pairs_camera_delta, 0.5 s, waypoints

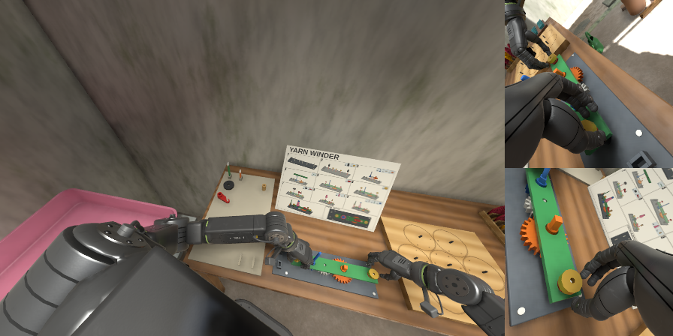R 413 337 557, 0 69 72, -53 -61 59, 26, tips 13 21 105, 20 59 106, 6 58 105, -8 33 55, -18 33 50. L 153 321 574, 0 69 72, -95 -22 21, 25, tips 13 -21 104, 20 -58 106, 5 -59 105, -8 -34 55, -18 -33 50. Base. Camera 700, 0 -70 -72

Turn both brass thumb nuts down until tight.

R: position x=-13 y=+11 z=-11 rotation rx=+0.1 ry=+0.2 rz=-0.1 grip=-2 thumb thumb_x=+0 thumb_y=+0 thumb_z=+0 index index_x=+0 index_y=-2 index_z=-1 middle middle_x=-1 middle_y=-1 middle_z=+0 ring ring_x=+0 ring_y=+0 ring_z=+0 little little_x=+0 little_y=+0 little_z=+0 | L: position x=+1 y=-15 z=+14 rotation rx=-0.1 ry=+0.0 rz=+0.1 grip=-1 thumb thumb_x=-1 thumb_y=-1 thumb_z=+0 index index_x=+0 index_y=+0 index_z=+0 middle middle_x=+0 middle_y=+0 middle_z=+0 ring ring_x=+0 ring_y=+0 ring_z=+0 little little_x=+0 little_y=+0 little_z=+0 | base forward=+0 left=+0 turn_left=+0.0
